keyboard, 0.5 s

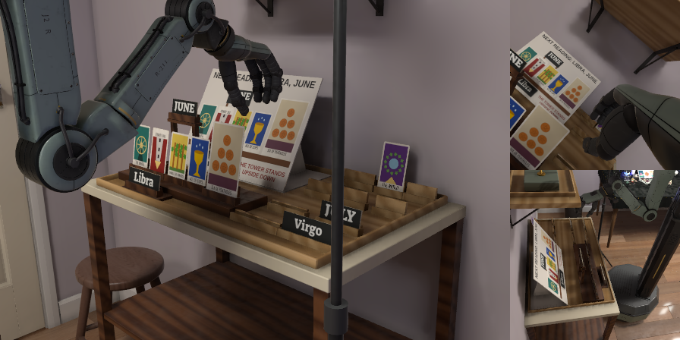R -11 194 1209, 20 96 21, 58 -29 76, 40, tips 20 26 148, 28 85 150, 5 85 150, -16 86 146. Base. Camera 1272, -1 27 96, 100 3 0

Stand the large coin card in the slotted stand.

esc
